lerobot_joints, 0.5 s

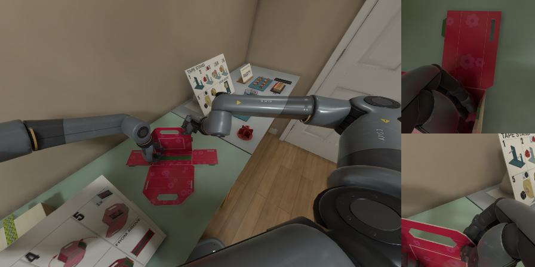R joints 63 75 -65 121 -132 46 -74, 538 -64 145, 17 59 -79, 97 -26 1, 0, tips 18 46 120, 25 59 124, 6 59 123, -14 43 56. L joints 87 51 -102 88 -79 55 -11, 557 54 28, 34 -61 -71, 35 -62 70, 10, tips 16 -34 123, 25 -61 124, 6 -60 124, -13 -40 67. Torso joints 628. Base. Head -16 46. Camera 123 -23 565, 67 -19 -72, -28 -96 0
{"right_j1.pos": 62.7, "right_j2.pos": 74.8, "right_j3.pos": -64.7, "right_j4.pos": 121.2, "right_j5.pos": -132.0, "right_j6.pos": 46.3, "right_j7.pos": -74.2, "right_grip.pos": 0, "right_thumb_x.pos": 17.8, "right_thumb_y.pos": 45.9, "right_thumb_z.pos": 119.9, "right_index_x.pos": 24.6, "right_index_y.pos": 59.1, "right_index_z.pos": 124.3, "right_middle_x.pos": 5.6, "right_middle_y.pos": 59.3, "right_middle_z.pos": 123.2, "right_ring_x.pos": -13.5, "right_ring_y.pos": 42.6, "right_ring_z.pos": 55.9, "left_j1.pos": 86.9, "left_j2.pos": 51.1, "left_j3.pos": -102.3, "left_j4.pos": 87.8, "left_j5.pos": -79.3, "left_j6.pos": 54.9, "left_j7.pos": -11.2, "left_grip.pos": 11, "left_thumb_x.pos": 15.7, "left_thumb_y.pos": -33.9, "left_thumb_z.pos": 123.1, "left_index_x.pos": 24.8, "left_index_y.pos": -61.2, "left_index_z.pos": 124.5, "left_middle_x.pos": 5.6, "left_middle_y.pos": -59.9, "left_middle_z.pos": 124.2, "left_ring_x.pos": -13.1, "left_ring_y.pos": -40.0, "left_ring_z.pos": 66.9, "t1.pos": 628.4, "forward.pos": 0.0, "left.pos": 0.0, "turn_left.pos": 0.0, "pan.pos": -16.1, "tilt.pos": 46.0}

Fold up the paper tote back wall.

{"right_j1.pos": 62.7, "right_j2.pos": 74.3, "right_j3.pos": -64.9, "right_j4.pos": 120.9, "right_j5.pos": -131.8, "right_j6.pos": 46.5, "right_j7.pos": -74.4, "right_grip.pos": 0, "right_thumb_x.pos": 19.1, "right_thumb_y.pos": 57.3, "right_thumb_z.pos": 114.7, "right_index_x.pos": 23.7, "right_index_y.pos": 50.1, "right_index_z.pos": 120.9, "right_middle_x.pos": 5.6, "right_middle_y.pos": 51.9, "right_middle_z.pos": 119.9, "right_ring_x.pos": -13.4, "right_ring_y.pos": 42.6, "right_ring_z.pos": 55.8, "left_j1.pos": 88.0, "left_j2.pos": 53.6, "left_j3.pos": -101.9, "left_j4.pos": 90.7, "left_j5.pos": -79.2, "left_j6.pos": 55.7, "left_j7.pos": -10.2, "left_grip.pos": 31, "left_thumb_x.pos": 22.9, "left_thumb_y.pos": -24.8, "left_thumb_z.pos": 125.1, "left_index_x.pos": 24.7, "left_index_y.pos": -61.6, "left_index_z.pos": 124.8, "left_middle_x.pos": 5.6, "left_middle_y.pos": -80.8, "left_middle_z.pos": 129.1, "left_ring_x.pos": -13.1, "left_ring_y.pos": -40.0, "left_ring_z.pos": 67.2, "t1.pos": 627.7, "forward.pos": 0.0, "left.pos": 0.0, "turn_left.pos": 0.0, "pan.pos": -16.2, "tilt.pos": 46.0}
